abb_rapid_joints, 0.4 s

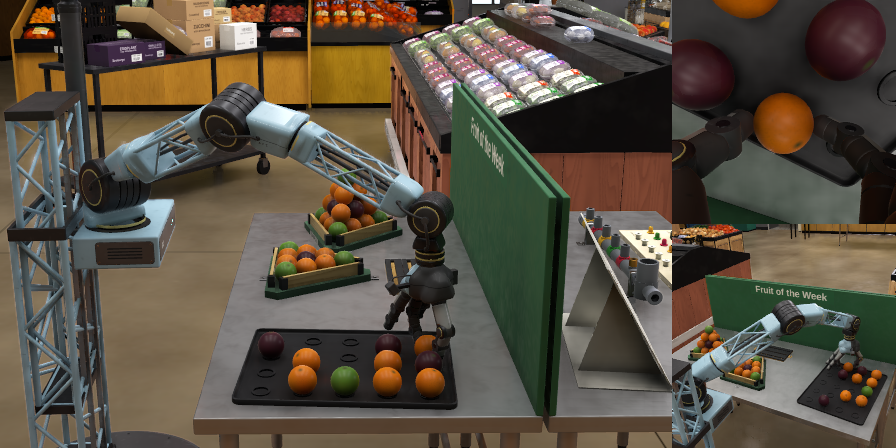R joints 48 60 27 62 -26 63 -134, 771 -497 44, 0 0 -100, -39 92 0, 51, tips 0 -39 176, 30 115 165, 0 36 178, -30 115 165. Torso joints 486. Base. Camera 487 -2325 845, 5 96 -28, 100 -5 -1
MoveAbsJ [47.7,60.1,26.6,61.8,-25.8,63.3,-134.3], vmax, fine, tool0;
g_MoveTo 50.9;
Set_thumb [0.0,-38.6,175.6];
Set_index [30.3,115.1,165.0];
Set_middle [0.0,35.6,177.8];
Set_ring [-30.3,115.4,164.9];
Set_torso [486.3];
Set_base [0.0,0.0,0.0];

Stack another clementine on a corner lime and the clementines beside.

MoveAbsJ [48.0,57.9,27.0,63.1,-25.3,64.3,-134.1], vmax, fine, tool0;
g_MoveTo 36.2;
Set_thumb [0.0,-33.5,174.9];
Set_index [30.3,104.0,172.0];
Set_middle [0.0,26.2,176.3];
Set_ring [-30.3,108.5,169.9];
Set_base [-0.1,0.0,0.0];
